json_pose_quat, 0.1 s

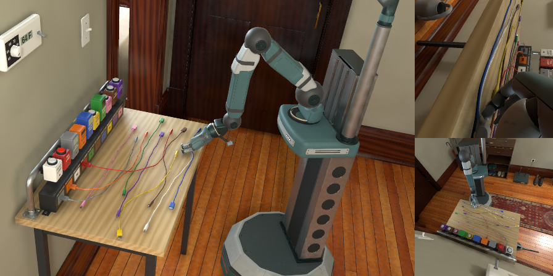R 534 -32 2, 49 -53 -69, 73 69 -1, 4, tips 17 32 106, 18 60 108, 7 43 70. Base. Camera 896 1673 1216, -21 -81 -55, -98 18 11
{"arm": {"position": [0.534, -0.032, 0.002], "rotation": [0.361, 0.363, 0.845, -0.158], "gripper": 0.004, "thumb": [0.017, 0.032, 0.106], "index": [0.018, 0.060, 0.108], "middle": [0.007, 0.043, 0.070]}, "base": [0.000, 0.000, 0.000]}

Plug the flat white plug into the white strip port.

{"arm": {"position": [0.535, -0.033, 0.011], "rotation": [0.360, 0.364, 0.844, -0.157], "gripper": 0.000, "thumb": [0.019, 0.042, 0.101], "index": [0.020, 0.049, 0.102], "middle": [0.007, 0.043, 0.066]}}
